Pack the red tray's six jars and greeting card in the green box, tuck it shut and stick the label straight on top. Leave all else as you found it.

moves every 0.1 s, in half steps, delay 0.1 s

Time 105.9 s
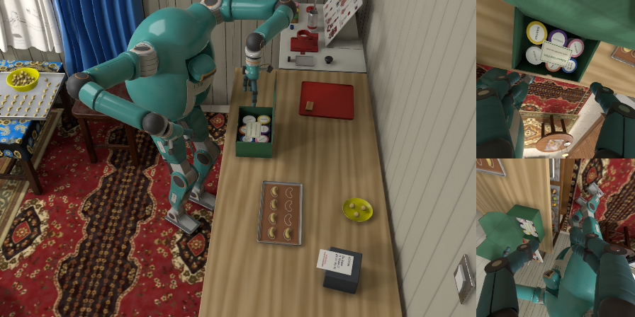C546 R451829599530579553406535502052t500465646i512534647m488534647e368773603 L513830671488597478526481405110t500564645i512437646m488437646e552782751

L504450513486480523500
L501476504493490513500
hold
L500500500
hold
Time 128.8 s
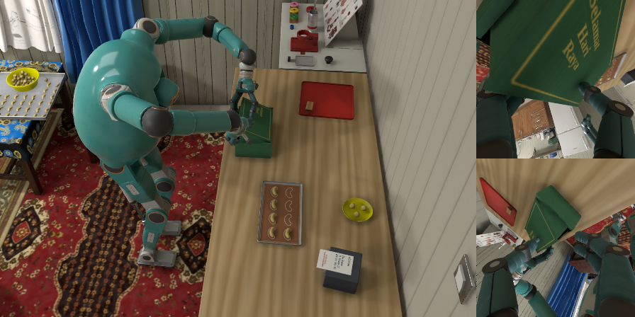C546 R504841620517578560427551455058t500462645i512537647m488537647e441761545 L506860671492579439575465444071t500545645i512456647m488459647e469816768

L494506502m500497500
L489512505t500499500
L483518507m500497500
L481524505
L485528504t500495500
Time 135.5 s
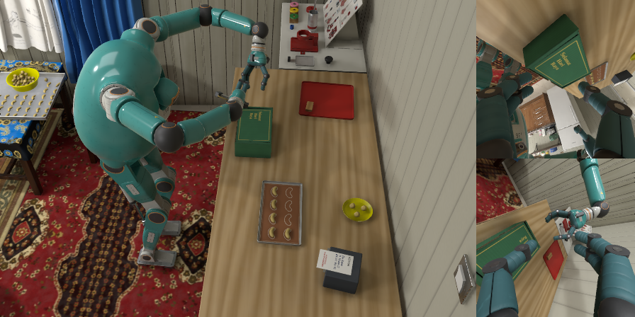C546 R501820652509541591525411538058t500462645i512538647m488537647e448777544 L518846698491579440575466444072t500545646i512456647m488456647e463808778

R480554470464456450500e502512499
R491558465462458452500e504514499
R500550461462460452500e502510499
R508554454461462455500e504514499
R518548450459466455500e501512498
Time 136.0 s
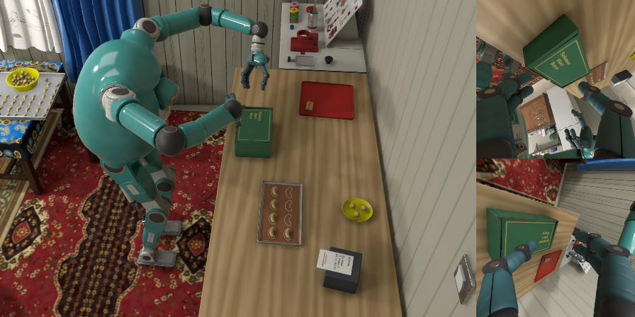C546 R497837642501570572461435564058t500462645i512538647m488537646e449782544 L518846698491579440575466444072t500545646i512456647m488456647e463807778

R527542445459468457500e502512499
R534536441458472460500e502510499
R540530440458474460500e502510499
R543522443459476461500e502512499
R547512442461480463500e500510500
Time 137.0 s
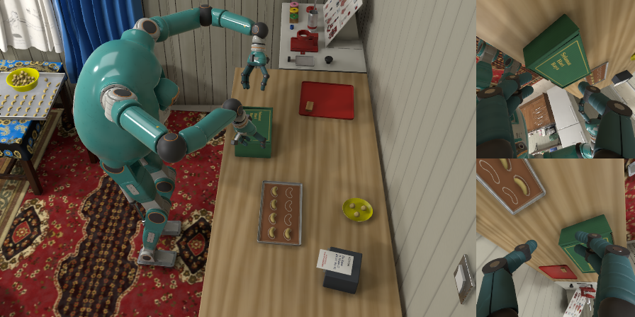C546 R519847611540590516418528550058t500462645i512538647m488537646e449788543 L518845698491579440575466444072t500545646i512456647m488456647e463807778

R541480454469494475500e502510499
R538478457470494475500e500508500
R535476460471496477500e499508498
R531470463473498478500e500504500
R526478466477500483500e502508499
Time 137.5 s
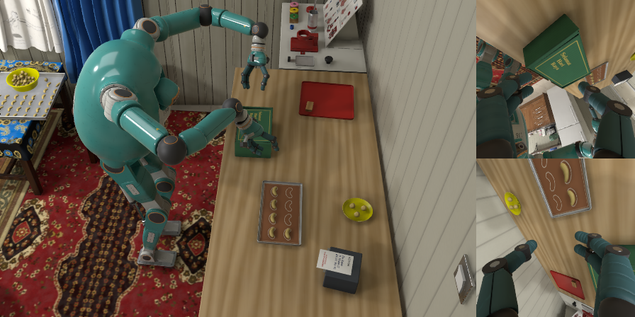C546 R530841598560580494426558534058t500462645i512538647m488537646e449790543 L518845698491579440575466444072t500545646i512456647m488456647e463807778

R525474470481500484500e500506500
R520474474481500484500e500506500
R517478477484500486500e500504500
R514482482487500489500e500504500
R510482485489502490500e500502500
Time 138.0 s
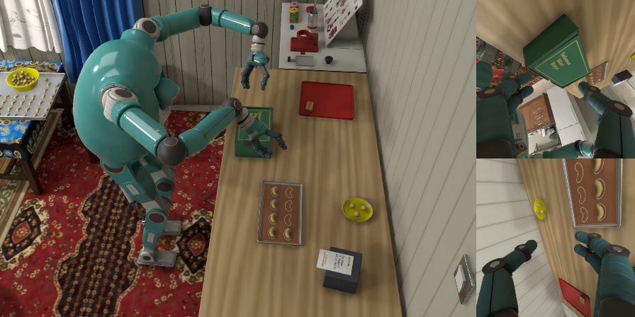C546 R536835591570569482435572523058t500462645i512538647m488537646e449791543 L518846698491579440575466444072t500545646i512456647m488456647e463807778

R508486490492502494500e500502500
R506494492495500495500e500504500
R505494495
R501498498498500499500
hold
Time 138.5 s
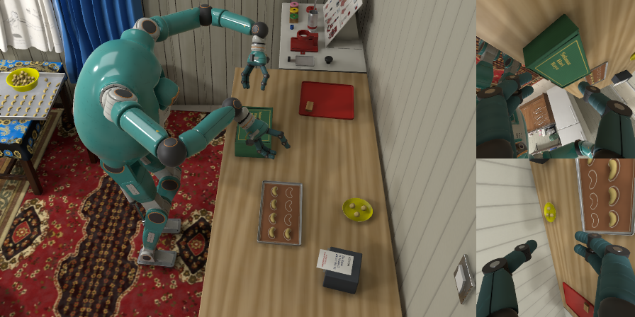C546 R538832588573564478439577519058t500462645i512538647m488537646e449791543 L518845698491579440575466444072t500545646i512456647m488456647e463807778

hold
hold
B501499500
B505493499
B510485499
B515477498
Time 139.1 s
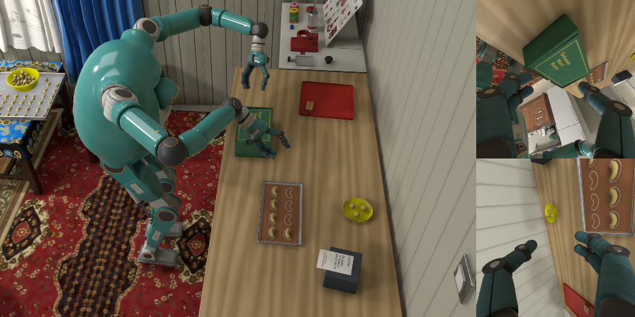C546 R539831587573564477439577518058t500462645i512538647m488537646e451791540 L519845697491579439575465444072t500545646i512456647m488456647e465807775

B518472498
B519471497
B517475498
B512482498
B506490499
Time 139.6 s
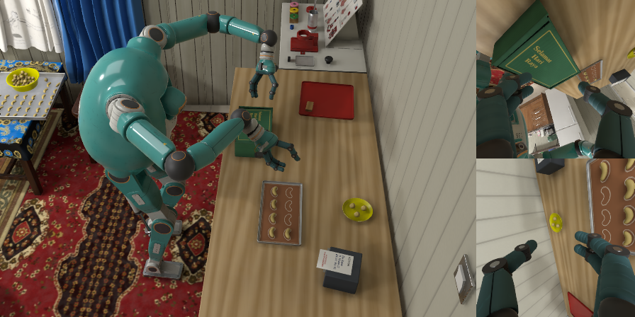C546 R547832570573564477439577519058t500462645i512538647m488537646e458791525 L528846680490579440575466443072t500545646i512456647m488456647e474807760

hold
hold
hold
R500502500
hold
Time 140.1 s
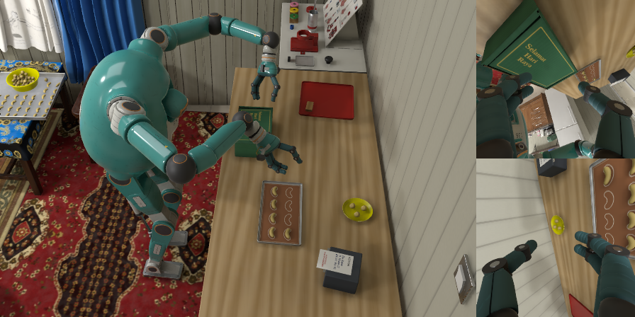C546 R547831569573564477439577519058t500462645i512538647m488537646e458791525 L529845680490579440575466443072t500545646i512456647m488456647e475807759

hold
hold
R499500498t500501500i500499500m500499500
R503508482499500498500t500509500i500491500m500491500
R508516462499500496500t500512500i500488500m500488500
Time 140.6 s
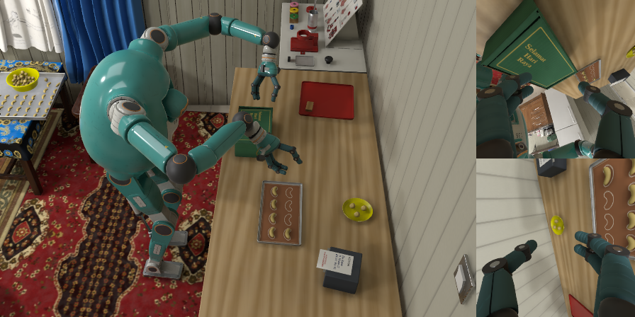C546 R547832568573564476439577519055t500463646i512536647m488536647e457792524 L529846679490579440575466443072t500545646i512456647m488456647e475807759

R514528430498500492500t500512500i500488500m500488500
R517536404496500487500
R519540389496500485500t500504499i500496499m500497499
R521536384496498485500t500503500i500497500m500497500e450506470
R521532382496498485500t500503499i500498499e458504476
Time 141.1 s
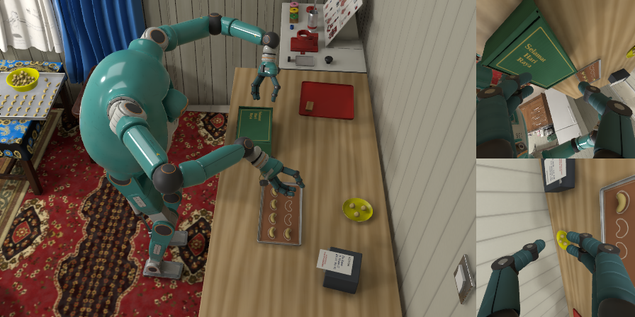C546 R552841543580555475448584517031t500476645i512524646m488524646e446795516 L529846679490579440575466443072t500545646i512456647m488456647e475807759

R521530382494500487500t500507498i500494499m500495499e466510483
R520538384495500489500t500501500i500499500m500499500e476518488
R521544388497500488500t500504499i500496499m500497499e484526494
R517558398497500490500t500498502i500500501m500499501e493536498
R518556408498500492500t500502500i500498500m500498500e496554501
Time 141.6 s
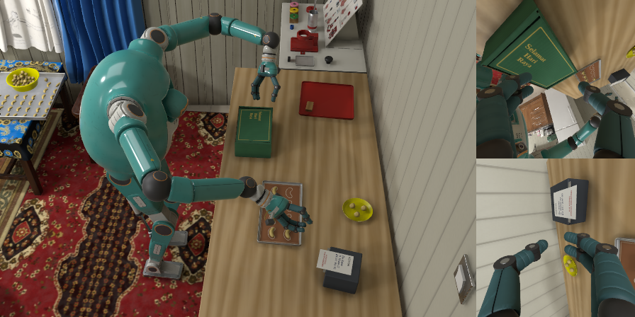C546 R558851513585545473457589513023t500480644i512520646m488521646e440800513 L529845679490579440574466443072t500545646i512456647m488456647e475807759

R512552430498500494500t500498501i500500501m500500501e497564503
R507530452e493552504
R504514476e497530503
hold
hold
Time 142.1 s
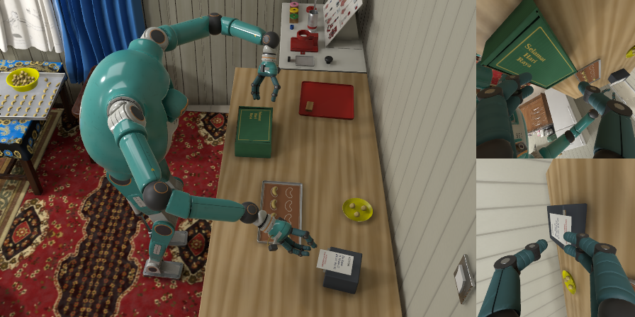C546 R560860502586543473459590513025t500478645i512520647m488521647e439811514 L529846679490579440575466443072t500545646i512456647m488456647e475808759

hold
hold
R500500500
R500502500t500502500i500498500m500497500
R502508499500498500500t500503499i500497499m500497499
R502518501t500502500i500498500m500498500e499522504
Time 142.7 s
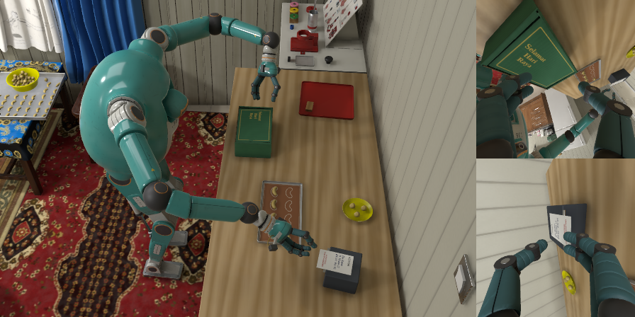C546 R560860502587542474459591512022t500480645i512519647m488519647e439811514 L529846679490579440575466443072t500545646i512456647m488456647e475807759

R506532500500496500500t500503499i500497499m500497499e501540510
R511546501500494500500t500500501i500500501m500499500e506550515
R518542497t500503499i500497499m500497499e514544519
R524532495500498500500t500499501i500501501m500501501e521534521
R528514494e525522522
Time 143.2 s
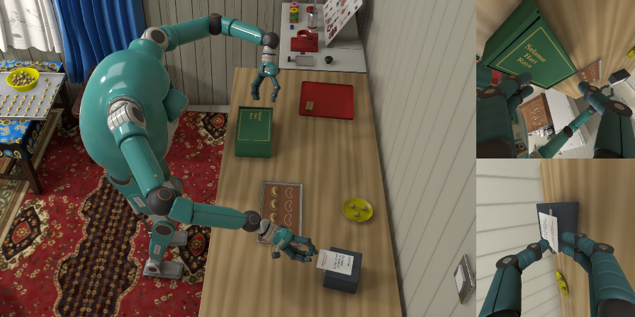C546 R564869501587542476459591511018t500482645i512517646m488517646e441820517 L529846679490579440575466443072t500545646i512456647m488456647e475808759

R526510495500498500500m500501501e527516522
R522504496e521510517
R513502496
hold
R502498499
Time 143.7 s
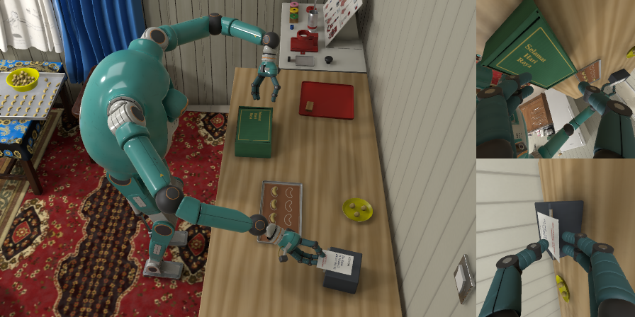C546 R569870500588542477459591511020t500481646i512518647m488518647e447824522 L529846679490579440575466443072t500545646i512456647m488456647e475807759

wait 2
Rt500504500i500495500m500496500 Lt500497500i500503500m500503500
Rt500506500i500494500m500494500 Lt500490500i500510500m500505500
Ri500494500 Lt500495500
Rt500506500i500493500m500494500 Lt500495500i500505500m500505500
Rt500506500i500494500m500494500 Lt500497500i500504500m500505500
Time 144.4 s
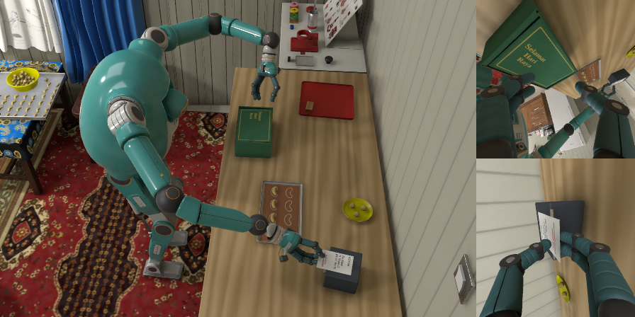C546 R569870500588542477459591511010t500486646i512513647m488513647e447824522 L529846679490579440575466443060t500539646i512464647m488460647e475807759

Rt500506500i500493500m500494500 Lm500505500
Rt500506499i500494499m500494499 Lt500496499i500504499m500502499
Rt500502499i500497499m500497499 Lt500499500i500501500m500502500
Rt500506497i500494497m500495498
Rt500511495i500491496m500492496 Li500499500
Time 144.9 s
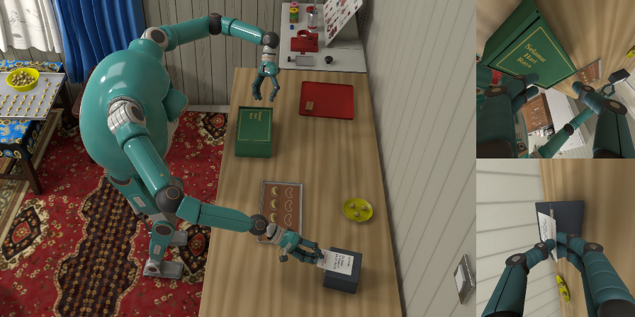C546 R569870500588542477459591511000t500491646i512507647m488507647e447824522 L529846679490579440575466443052t500535645i512467647m488465646e475807759

Rt500513493i500490495m500491495
R502494499m500492496
R504488499t500512494m500492496
R506476498
R510466497
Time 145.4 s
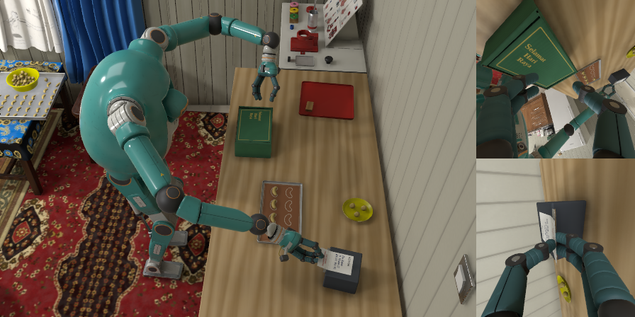C546 R570869500588542477459591511000t500493645i512506646m488505646e448822521 L529846679490579440575466443053t500536646i512466647m488466647e475807759

R512458497
R512460497
R510460499
R508458508
R495444535501500504500
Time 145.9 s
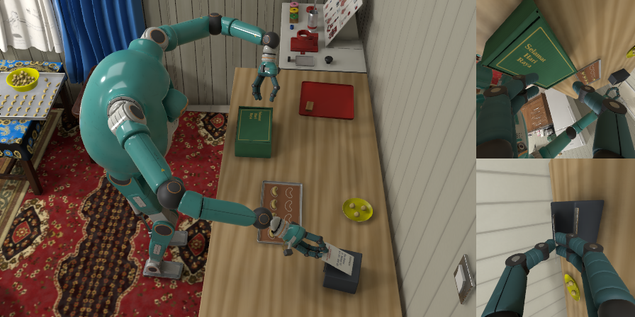C546 R572859499588542477459591511000t500493645i512505646m488505646e449816520 L529846679490579440575466443053t500536646i512466647m488466647e475807759

R479430566502498506500
R468428592502496508500e470454475
R461440606502496508500e476458482
R458454616503496510500e486468487
R455474621501494512500e496482495
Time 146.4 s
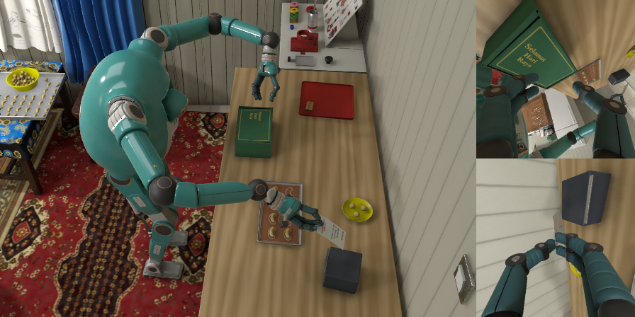C546 R565841521586547479454588511000t500493645i512505646m488505646e443805515 L529845679490579440574466443053t500536646i512466647m488466647e475807759

R456490625501494512500e507492502
R457490626503494510500e515498508
R455500627503494512500e525506514
R454502625503496512500e535510519
R455500627501496510500e543512527
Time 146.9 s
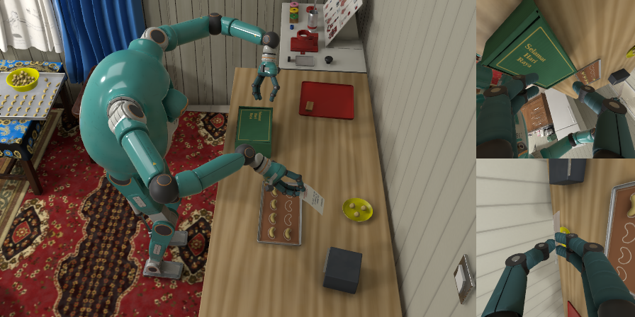C546 R552839554581556484445583510000t500493645i512505646m488505646e448805517 L529846679490579440575466443053t500536646i512466647m488466647e475807759

R455498627501494510500
R454498625503494510500
R454502625501494512500
R454500625501496512500
R454498625501496512500e571512574 L502500499
